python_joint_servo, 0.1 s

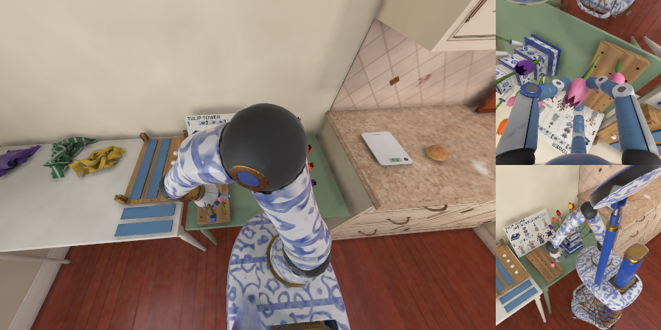R joints -57 18 7 126 -31 52 5, 285 238 253, 24 -33 -91, 19 94 -29, 29, tips 0 -23 146, 19 11 146, -19 12 146. Torso joints 593. Base. Camera 12 147 866, 57 -4 -82, -7 -100 0
arm.servo_j([-0.991, 0.319, 0.123, 2.193, -0.533, 0.914, 0.083])
arm.gripper.move(0.029)
arm.move_thumb(0.000, -0.023, 0.146)
arm.move_index(0.019, 0.011, 0.146)
arm.move_middle(-0.019, 0.012, 0.146)
torso.move(0.593)
base.move(0.000, 0.000, 0.000)

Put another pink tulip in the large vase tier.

arm.servo_j([-0.956, 0.213, 0.135, 2.167, -0.459, 1.005, 0.005])
arm.gripper.move(0.014)
arm.move_thumb(0.000, -0.015, 0.143)
arm.move_index(0.009, 0.006, 0.142)
arm.move_middle(-0.010, 0.004, 0.141)
